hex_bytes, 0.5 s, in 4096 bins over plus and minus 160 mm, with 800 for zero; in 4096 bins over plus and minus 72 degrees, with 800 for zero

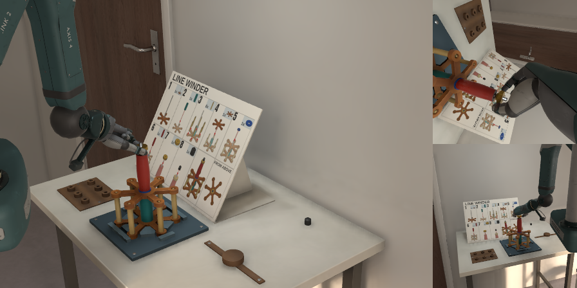R -197 564 1292, 75 59 29, -36 0 93, 19, tips 15 23 125, 15 71 125, 7 43 74. Camera 1538, -1 40 92, 100 3 0

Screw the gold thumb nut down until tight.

7F47FC802828859820E2780183B7FC8007C2801800800800
